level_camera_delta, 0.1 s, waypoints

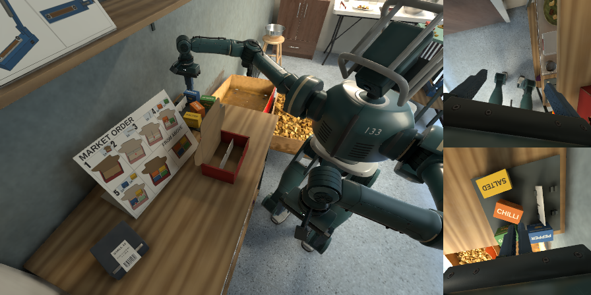R -161 584 940, 2 100 1, -93 1 36, 6. L 207 585 240, 0 100 0, -70 0 71, 110. Base. Camera 752, 0 74 67, 100 1 0

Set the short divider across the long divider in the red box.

R466528527503499501502 L500500500 B500500500
